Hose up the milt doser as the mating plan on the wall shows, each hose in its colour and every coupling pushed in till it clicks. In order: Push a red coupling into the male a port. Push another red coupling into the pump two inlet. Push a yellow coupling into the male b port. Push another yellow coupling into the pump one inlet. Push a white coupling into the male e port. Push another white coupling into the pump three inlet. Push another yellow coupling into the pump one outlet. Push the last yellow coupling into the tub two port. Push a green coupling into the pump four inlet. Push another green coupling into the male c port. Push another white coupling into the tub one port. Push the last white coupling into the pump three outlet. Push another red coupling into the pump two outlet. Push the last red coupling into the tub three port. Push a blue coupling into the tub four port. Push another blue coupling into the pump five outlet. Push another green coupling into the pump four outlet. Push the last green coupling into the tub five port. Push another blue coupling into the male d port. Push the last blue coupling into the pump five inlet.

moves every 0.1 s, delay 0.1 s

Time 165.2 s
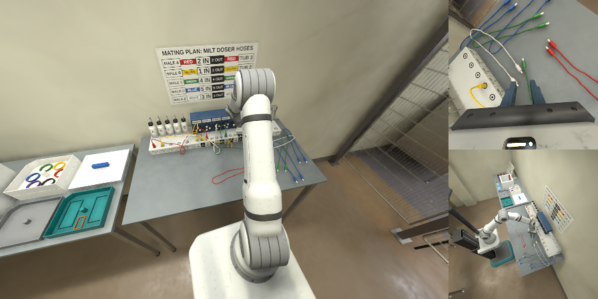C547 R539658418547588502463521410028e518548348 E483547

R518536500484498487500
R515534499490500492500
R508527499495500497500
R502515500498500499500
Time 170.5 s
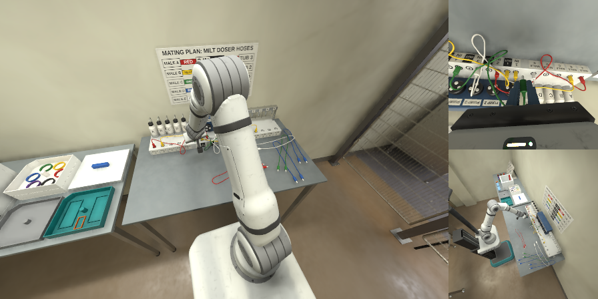C547 R456653410479580555410505458014e497534325 E483547

R455502504506512504500
R438505507507515505500
R433508509506512504500
R437512514505507503500
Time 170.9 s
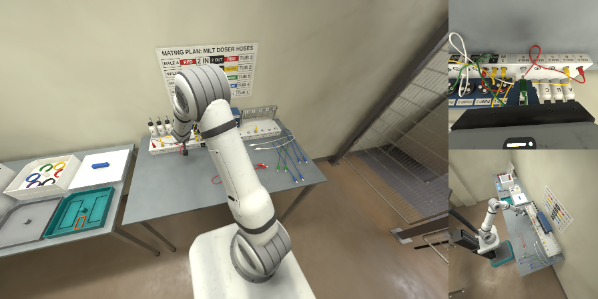C547 R440654412484575564404504472014e486540325 E483547

R443516521504501504500
R454520523503498503500
R472521522502499502500
R487518516
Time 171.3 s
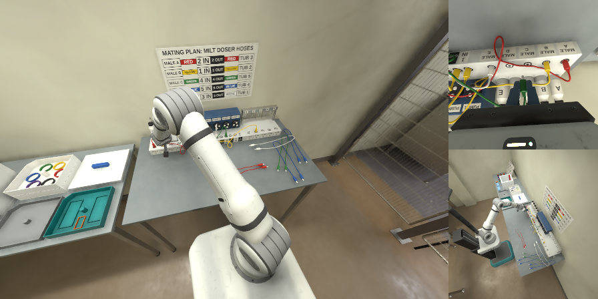C547 R417661419485571569403501477014e471554330 E483547

R496514508501499501500
R500510502
R501506500
R500503500
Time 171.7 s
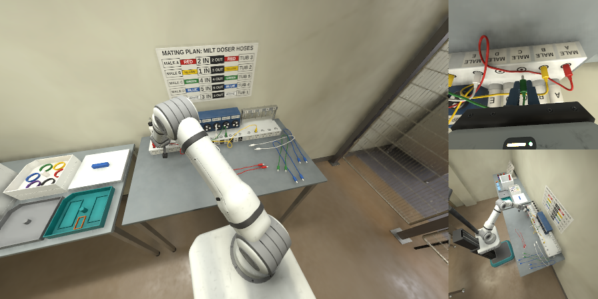C547 R413667423484570569403500477014e468561334 E483547

R500502500
hold
hold
hold
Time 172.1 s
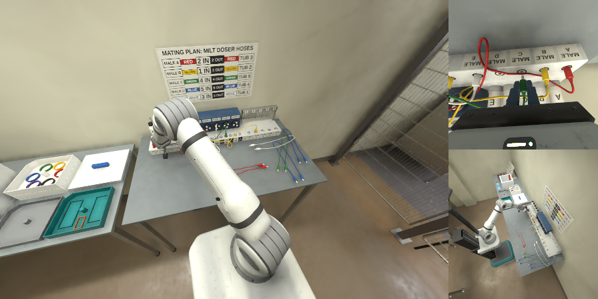C547 R413669423483570569403500477014e468561334 E483547

hold
R501503500
R502505499
R502506499
R501504500
R500503504
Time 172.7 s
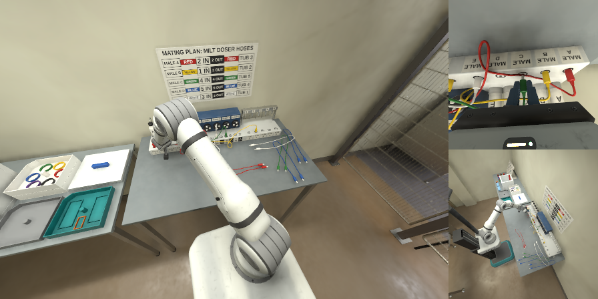C547 R413670423483570570403500477014e467562335 E483547

R499503508
R499503511
R499503510
R500499502
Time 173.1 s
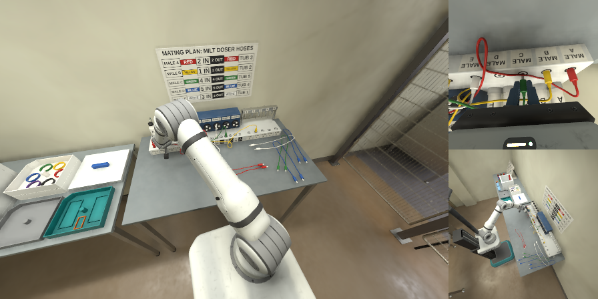C547 R413671425483570569403500477014e467564336 E483547

R502499492
R502498489
R501498492
R501498496
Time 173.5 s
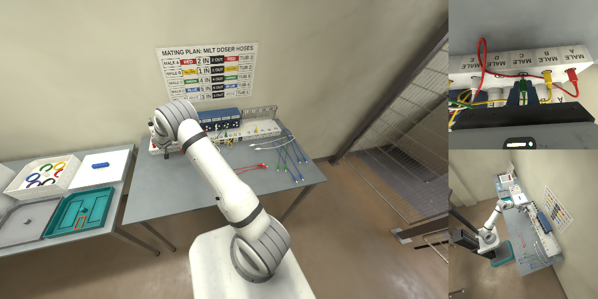C547 R413671424483570570403500476014e467563336 E483547

hold
R500501500
R500504500
R500506500
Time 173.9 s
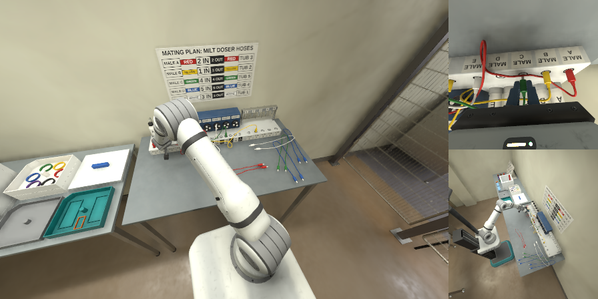C547 R413670423483570569403500477014e467562335 E483547

R500506499
R501507500499501499500
R501508500
hold
